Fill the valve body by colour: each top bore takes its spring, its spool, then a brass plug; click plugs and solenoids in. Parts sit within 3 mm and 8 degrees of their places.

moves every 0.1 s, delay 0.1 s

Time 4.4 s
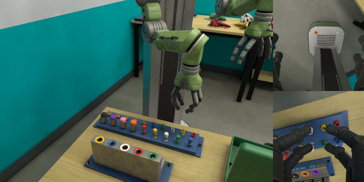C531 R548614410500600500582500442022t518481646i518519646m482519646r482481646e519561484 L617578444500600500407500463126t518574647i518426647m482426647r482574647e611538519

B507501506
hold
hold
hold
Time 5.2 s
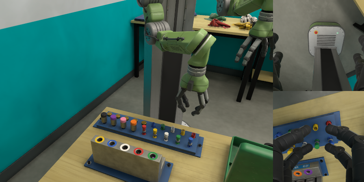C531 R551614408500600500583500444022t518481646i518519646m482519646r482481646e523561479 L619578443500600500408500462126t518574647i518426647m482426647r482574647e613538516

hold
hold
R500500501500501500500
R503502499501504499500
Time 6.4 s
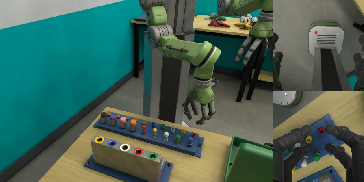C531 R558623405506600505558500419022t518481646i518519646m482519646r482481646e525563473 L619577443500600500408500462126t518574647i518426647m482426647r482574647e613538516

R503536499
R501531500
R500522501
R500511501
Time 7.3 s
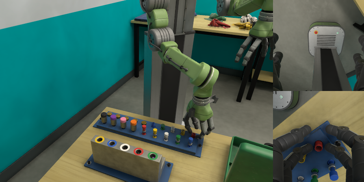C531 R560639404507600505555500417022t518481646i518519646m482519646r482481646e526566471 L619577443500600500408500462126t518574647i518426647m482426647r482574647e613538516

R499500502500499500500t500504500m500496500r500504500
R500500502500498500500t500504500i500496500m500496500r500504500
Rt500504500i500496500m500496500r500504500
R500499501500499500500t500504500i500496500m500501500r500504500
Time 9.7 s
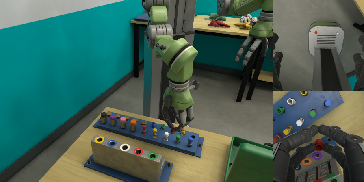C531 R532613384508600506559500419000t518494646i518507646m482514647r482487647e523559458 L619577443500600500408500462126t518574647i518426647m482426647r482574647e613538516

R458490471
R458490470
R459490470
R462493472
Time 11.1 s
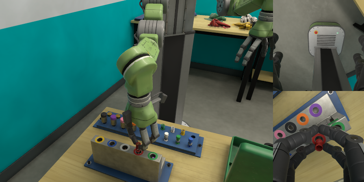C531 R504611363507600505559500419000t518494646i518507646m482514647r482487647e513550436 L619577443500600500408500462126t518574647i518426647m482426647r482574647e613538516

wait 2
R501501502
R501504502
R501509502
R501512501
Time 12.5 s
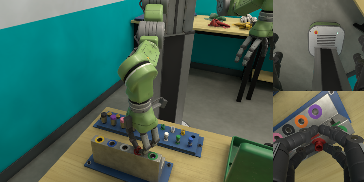C531 R504616364507600505559500419000t518493646i518508646m482514647r482486646e513551436 L619577443500600500408500462126t518574647i518426647m482426647r482574647e613538516

R503486503m500505500
R507480508i500505500m500503500
R518487519m500501500
R530499531500501500500t500501500i500499500
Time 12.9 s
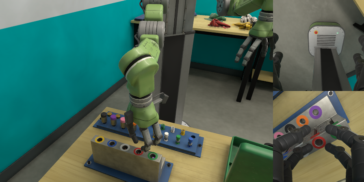C531 R506611365507600505559500419024t518480647i518520647m482519647r482481646e514551438 L619577443500600500408500462126t518574647i518426647m482426647r482574647e613538516

R537506538t500501500i500499500
R538508538500501500500
R538509538
R537509537501501499500
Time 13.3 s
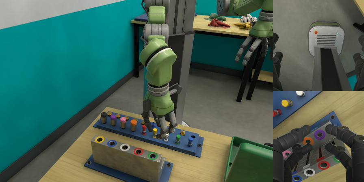C531 R519612378507600504558500419023t518481647i518519647m482520647r482481647e520558452 L619577443500600500408500462126t518574647i518426647m482426647r482574647e613538516

R537509537501502499500
R537509537e505506533
R537509538500501500500e503505532
R536510537e501505530
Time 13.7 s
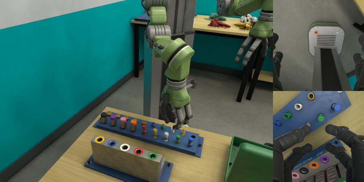C531 R533615391507600505556500417023t518481647i518519647m482520647r482481647e523562467 L619577443500600500408500462126t518574647i518426647m482426647r482574647e613538516

R532520532500501499500e499506524
R526531525
R515537515
R505537506
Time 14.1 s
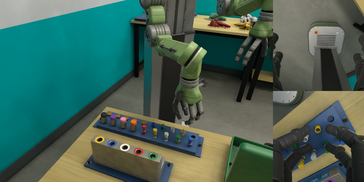C531 R549624407507600504555500417023t518481647i518519647m482520647r482481647e523564477 L619577443500600500408500462126t518574647i518426647m482426647r482574647e613538516

R500530501
R499522500
R500511500
R500503501
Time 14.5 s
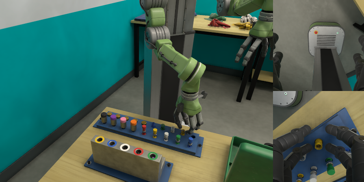C531 R550637408507600505555500417023t518481647i518519647m482520647r482481647e523566478 L619577443500600500408500462126t518574647i518426647m482426647r482574647e613538516

R500499501500500500500
R499499501
hold
hold
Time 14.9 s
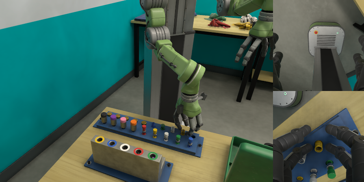C531 R550638408507600505555500417023t518481647i518519647m482520647r482481647e523566478 L619577443500600500408500462126t518574647i518426647m482426647r482574647e613538516

hold
hold
hold
R499500501
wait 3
Rt500505500i500495500m500495500r500505500
R500500500500499500500
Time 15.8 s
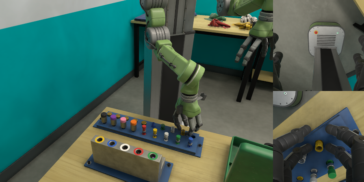C531 R550638408507600505555500417022t518481647i518519647m482519647r482481647e523566478 L619577443500600500408500462126t518574647i518426647m482426647r482574647e613538516

Rt500505500i500495500m500495500r500505500
R500499501500499500500t500505500i500495500m500495500r500505500
R500499501500499500500t500505500i500495500m500495500r500505500
R500499501500498500500t500505500i500495500m500499500r500501500
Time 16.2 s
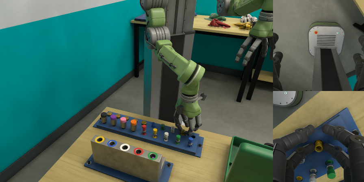C531 R550638408507600505556500417009t518488647i518513647m482514647r482486647e523566478 L619577443500600500408500462126t518574647i518426647m482426647r482574647e613538516

Rt500505500i500495500
R500500501500499500500t500505500i500495500m500500499r500500499
R500500501500499500500t500501500i500499500m500497499r500503499
R500499501499498500500t500503498i500494497m500491497r500509497
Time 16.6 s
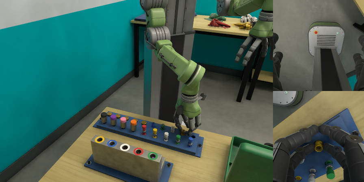C531 R550638408507600505558500418000t518493647i518508647m482515647r482485647e523566477 L619577443500600500408500462126t518574647i518426647m482426647r482574647e613538516

Rt500507495i500488493m500485494r500515494
R499498501500500500500t500512493i500482490m500479490r500521490
R499496501t500505497i500491496m500488495r500512495
R500493501t500501500i500498499m500494498r500506498
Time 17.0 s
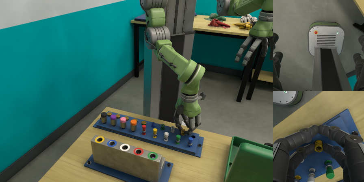C531 R550638408507600505559500419000t518495645i518506645m482513646r482487646e523566478 L619577443500600500408500462126t518574647i518426647m482426647r482574647e613538516

R500484501t500500499i500499499
R499473501t500500499m500494498
R494462499t500501499i500498499r500506498
R487456495
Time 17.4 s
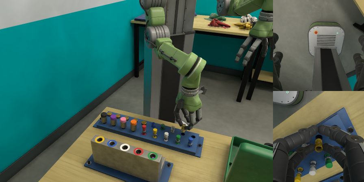C531 R549630408507600505559500419000t518493645i518507645m482513647r482487647e523565478 L619577443500600500408500462126t518574647i518426647m482426647r482574647e613538516

R473463489t500502500
R461474484i500497499
R453484482t500502500
R450489480
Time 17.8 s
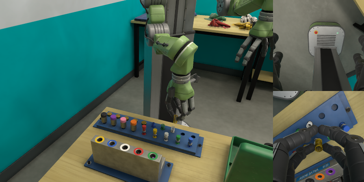C531 R537616403508600505559499419000t518493646i518507645m482513647r482487647e522563476 L619577443500600500408500462126t518574647i518426647m482426647r482574647e613538516

R449491480
R449492480i500497499
R449492481
R449492480
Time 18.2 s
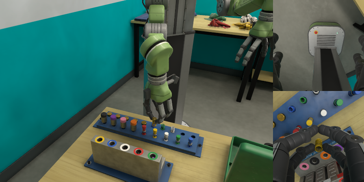C531 R516613394508600505559500419000t518493646i518507645m482513647r482487647e520560468 L619577443500600500408500462126t518574647i518426647m482426647r482574647e613538516

R449491480
R450492480
R450492481
R451491481
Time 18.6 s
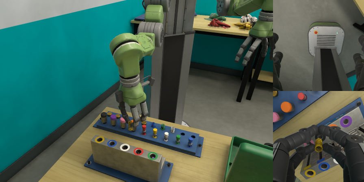C531 R498610387508600506559500419000t518493646i518507646m482513647r482487647e514557457 L619577443500600500408500462126t518574647i518426647m482426647r482574647e613538516

R451491481
R454494482
R467502488
R482510494
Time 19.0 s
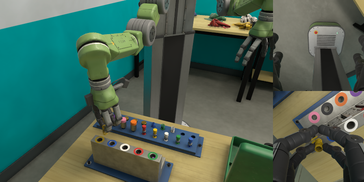C531 R475607378508600506559500419000t518493646i518507646m482513647r482487647e504551445 L619577443500600500408500462126t518574647i518426647m482426647r482574647e613538516

R494509499
hold
hold
hold
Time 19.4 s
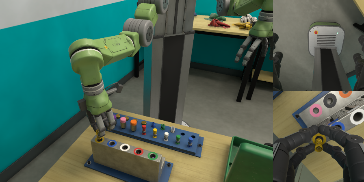C531 R472610377507600506559500419000t518493646i518507646m482513647r482487647e502550442 L619577443500600500408500462126t518574647i518426647m482426647r482574647e613538516

hold
hold
R501502500
R501504500
R501507501
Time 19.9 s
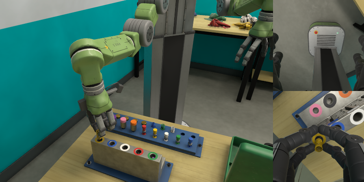C531 R472611376507600505559500419000t518493646i518507646m482513647r482487647e502551442 L619577443500600500408500462126t518574647i518426647m482426647r482574647e613538516

R501509501
R501510501
R500508501
R500504502
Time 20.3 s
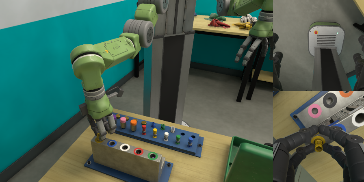C531 R472615376507600505559500419000t518493646i518507646m482513647r482487647e502551442 L619577443500600500408500462126t518574647i518426647m482426647r482574647e613538516

hold
R501499501
hold
hold
hold
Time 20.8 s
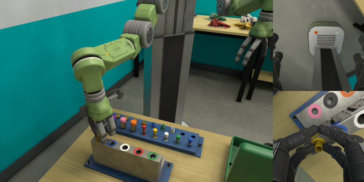C531 R472616376507600505559500419000t518493646i518507646m482513647r482487647e502552442 L619577443500600500408500462126t518574647i518426647m482426647r482574647e613538516

hold
hold
R501498502
hold
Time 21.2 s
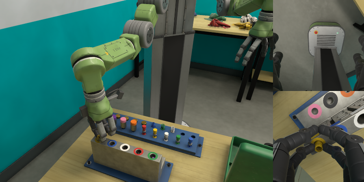C531 R472616376507600505559500419000t518493646i518507646m482513647r482487647e502552442 L619577443500600500408500462126t518574647i518426647m482426647r482574647e613538516

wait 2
Rt500501499i500498499m500495498r500505498
R500498501t500495500i500504500m500499499r500501499
R500497501t500489501i500510501m500504500r500496500
R501495501t500488501i500512501m500506500r500494500
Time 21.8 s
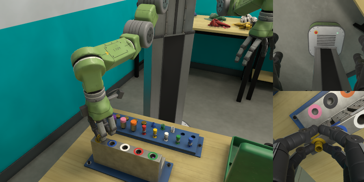C531 R473616376507600505559500419000t518492646i518507645m482514647r482486647e502552442 L619577443500600500408500462126t518574647i518426647m482426647r482574647e613538516

R504486503m500506500
R509479505m500503500
R523486513r500499500
R538498521500501500500
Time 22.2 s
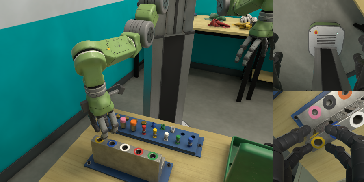C531 R474611377507600505559500419022t518481647i518519646m482519647r482481647e503551444 L619577443500600500408500462126t518574647i518426647m482426647r482574647e613538516

R546506526
R548506526
R547507526501501499500
R546507526
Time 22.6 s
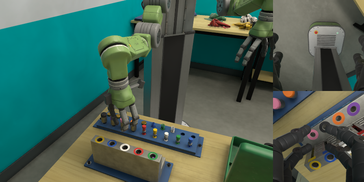C531 R491612386507600505558500419023t518480647i518519646m482519647r482480647e512557456 L619577443500600500408500462126t518574647i518426647m482426647r482574647e613538516

R547508526500501499500e516507532
R547507526500501500500e514505532
R547507525e511505529
R547507525500501499500e508505527
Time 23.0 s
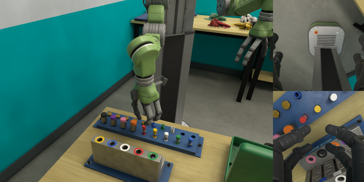C531 R508614395507600505557500418023t518480647i518519646m482519647r482480647e519560469 L619577443500600500408500462126t518574647i518426647m482426647r482574647e613538516

R547507526
R546508525500501499500
R542517523
R534527519500501499500
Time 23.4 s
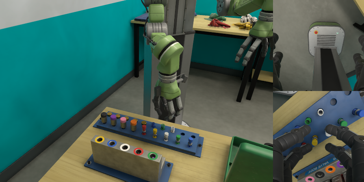C531 R531618407507600505556500417023t518480647i518519646m482519647r482480647e522562480 L619577443500600500408500462126t518574647i518426647m482426647r482574647e613538516

R521534512
R508536504
R501531501
R499522500
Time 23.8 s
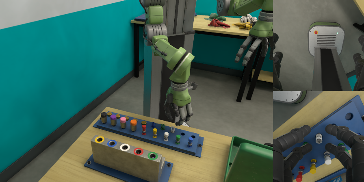C531 R540631412507600505555500417023t518480647i518519646m482519647r482480647e521565484 L619577443500600500408500462126t518574647i518426647m482426647r482574647e613538516

R499512501
hold
hold
R500499501
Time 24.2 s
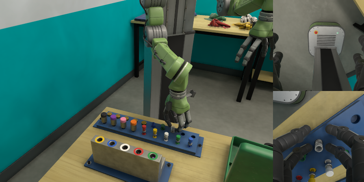C531 R540637412507600505555500417023t518480647i518519646m482519647r482480647e521566484 L619577443500600500408500462126t518574647i518426647m482426647r482574647e613538516

Rt500503500i500498500m500497500r500503500
R500500500t500505500i500495500m500495500r500505500
R499501500500499500500t500505500m500495500r500505500
Rt500505500i500495500m500495500r500505500
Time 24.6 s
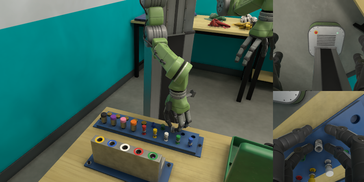C531 R540637412507600505555500417017t518484647i518517647m482516647r482484647e521566484 L619577443500600500408500462126t518574647i518426647m482426647r482574647e613538516

R500500501500499500500t500505500i500495500m500495500r500505500
R500499501500498500500t500505500i500495500m500498500r500502500
Rt500505500i500495500m500500499r500500499
R499500501500499500500t500505500i500495500m500500499r500500499
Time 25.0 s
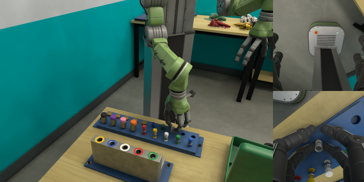C531 R540637412507600505557500418005t518490647i518511647m482514647r482486647e521566484 L619577443500600500408500462126t518574647i518426647m482426647r482574647e613538516

R500500501500499500500t500505500i500495500
R500499501t500501500i500499500m500499500r500502500
R500499501500499500500t500503498i500494497m500493498r500507498
R500499501500499500500t500508496i500488494m500486495r500514495
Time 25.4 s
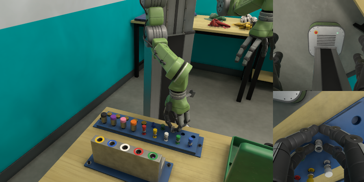C531 R540637412507600505558500419000t518494647i518508647m482515647r482486647e521566484 L619577443500600500408500462126t518574647i518426647m482426647r482574647e613538516

R500498501t500512493i500482490m500480491r500520491
R500496501t500506497i500491496m500490496r500511496
R500493501t500500499i500498499m500496498r500504498
R500483501i500499499
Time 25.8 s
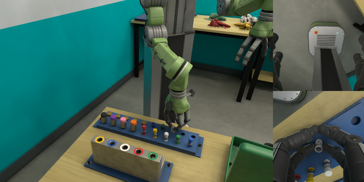C531 R540637412507600505559500419000t518495646i518506646m482513646r482487646e521566484 L619577443500600500408500462126t518574647i518426647m482426647r482574647e613538516

R499472500
R494460496
R488455490
R478461479
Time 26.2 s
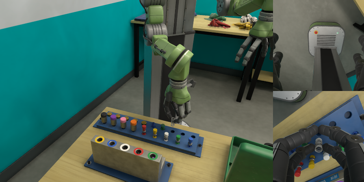C531 R539624411507600505559500419000t518493646i518507645m482514646r482486646e521565484 L619577443500600500408500462126t518574647i518426647m482426647r482574647e613538516

R468473469
R461482463i500497499
R460487462
R460489462t500502500
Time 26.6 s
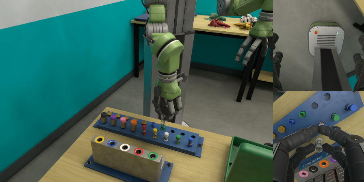C531 R525613398508600505559500419000t518493646i518507645m482514646r482486646e522561473 L619577443500600500408500462126t518574647i518426647m482426647r482574647e613538516

R459488462
R459488463i500497499
R460488463
R461489463t500502499
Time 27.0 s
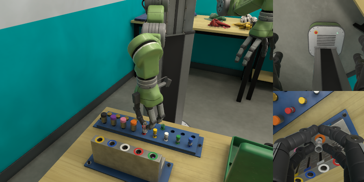C531 R508609381508600506559500419000t518494646i518507646m482514646r482486646e517557455 L619577443500600500408500462126t518574647i518426647m482426647r482574647e613538516

R463491465
R473500475
R485509486
R495509496
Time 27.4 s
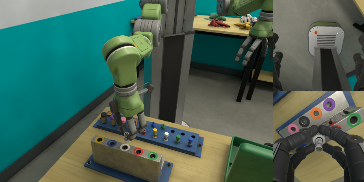C531 R495607369508600506559500419000t518494646i518507646m482514646r482486646e510550440 L619577443500600500408500462126t518574647i518426647m482426647r482574647e613538516

hold
hold
hold
hold
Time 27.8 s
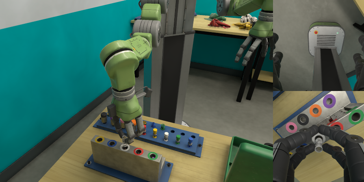C531 R494609368507600505559500419000t518494646i518507646m482514646r482486646e509551439 L619577443500600500408500462126t518574647i518426647m482426647r482574647e613538516

R500502501
R500505501
R500509501
R500511501
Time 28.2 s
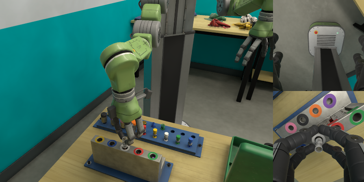C531 R494610368507600505559500419000t518494646i518507646m482514646r482486646e510551439 L619577443500600500408500462126t518574647i518426647m482426647r482574647e613538516

R501511501
R501510501
R501506501
hold
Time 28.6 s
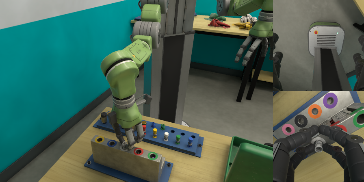C531 R494616368507600505559500419000t518494646i518507646m482514646r482486646e510552439 L619577443500600500408500462126t518574647i518426647m482426647r482574647e613538516

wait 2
R500498501t500501499i500498499m500496499r500504499
Rt500495500i500504500m500500499r500500499
R500497501t500489501i500510501m500504500r500496500
R501495502t500488501i500512501m500506500r500495500
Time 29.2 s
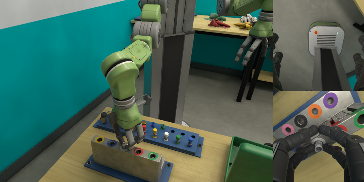C531 R494616368507600505559500419002t518491646i518509646m482514646r482486646e510552439 L619577443500600500408500462126t518574647i518426647m482426647r482574647e613538516

R503486505m500505501r500495501
R508480511
R518487525
R529500539500501500500
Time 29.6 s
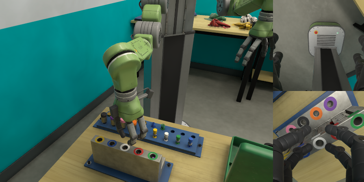C531 R495611369507600505559500419022t518481647i518519647m482519647r482481647e510552441 L619577443500600500408500462126t518574647i518426647m482426647r482574647e613538516

R535508546
R536510547501502500500
R535511547
R534510546e512507547 Le500501499
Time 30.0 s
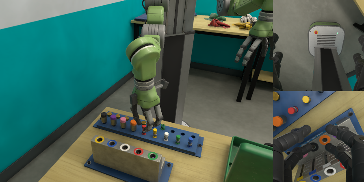C531 R510613389507600505557500418023t518481647i518519647m482520647r482480647e517559459 L619577443500600500408500462126t518574647i518426647m482426647r482574647e613538516

R534510546500501499500
R534511545500502499500
R532518543
R528526538
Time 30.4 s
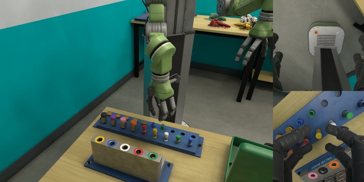C531 R524618407507600504556500417023t518481647i518519647m482520647r482480647e521562479 L619577443500600500408500462126t518574647i518426647m482426647r482574647e613539516

R518535524
R508540510
R501535503
R500525501
